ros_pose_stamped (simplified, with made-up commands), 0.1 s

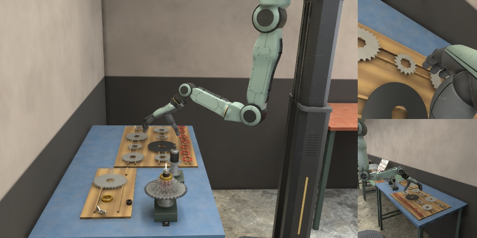R 538 -149 92, 1 0 -100, 99 -12 1, 115, tips 19 -30 137, 27 142 138, 5 143 138, -16 144 134. Base. Camera 298 1452 678, 9 -95 -30, -99 -10 2
pose: {position: {x: 0.5382, y: -0.1489, z: 0.0924}, orientation: {x: 0.748, y: 0.664, z: 0.002, w: 0.005}}
gripper: {position: 0.1152}
thumb: {thumb_x: 0.0186, thumb_y: -0.0298, thumb_z: 0.1373}
index: {index_x: 0.0271, index_y: 0.1421, index_z: 0.1383}
middle: {middle_x: 0.0050, middle_y: 0.1433, middle_z: 0.1384}
ring: {ring_x: -0.0163, ring_y: 0.1440, ring_z: 0.1342}
base: {forward: 0.0000, left: 0.0000, turn_left: 0.000}

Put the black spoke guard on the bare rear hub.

pose: {position: {x: 0.5372, y: -0.1489, z: 0.0612}, orientation: {x: 0.749, y: 0.662, z: 0.003, w: 0.003}}
thumb: {thumb_x: 0.0196, thumb_y: -0.0305, thumb_z: 0.1371}
index: {index_x: 0.0271, index_y: 0.1422, index_z: 0.1382}
middle: {middle_x: 0.0050, middle_y: 0.1430, middle_z: 0.1391}
ring: {ring_x: -0.0162, ring_y: 0.1440, ring_z: 0.1343}
